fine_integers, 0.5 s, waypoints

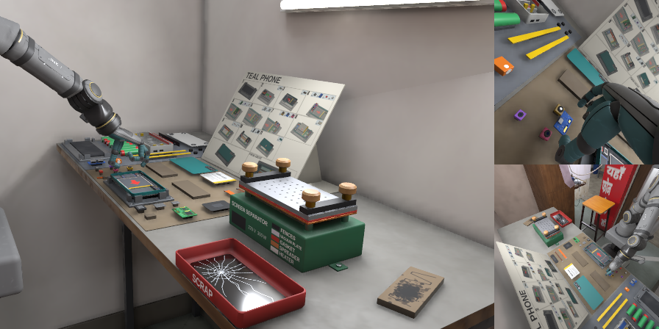R 474 172 19, 0 0 -100, 100 -9 0, 35, tips 13 7 94, 13 73 97, 5 37 62. Base. Camera 98 -946 353, 53 80 -26, 84 -54 4
47409,17179,1917,-23243,-21133,-17,3485,1315,729,9420,1318,7253,9705,513,3695,6223,0,0,0

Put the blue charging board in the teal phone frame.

47378,17213,1060,-23615,-20730,-12,2353,1312,1446,9032,1315,6415,9149,514,3694,6117,-1,-15,0
